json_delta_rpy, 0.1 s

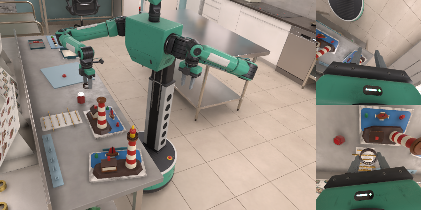R 511 -111 248, 1 0 -100, 19 98 0, 53. L 306 451 410, 0 -2 -100, 1 100 -2, 40. Base. Camera 1384 1017 1085, -68 -47 -56, -62 78 10

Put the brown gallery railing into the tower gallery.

{"right": {"position": {"x": 4.1, "y": 21.8, "z": 6.5}, "rotation": {"roll": 0.4, "pitch": -0.1, "yaw": 0.4}, "grip": 0.39}}
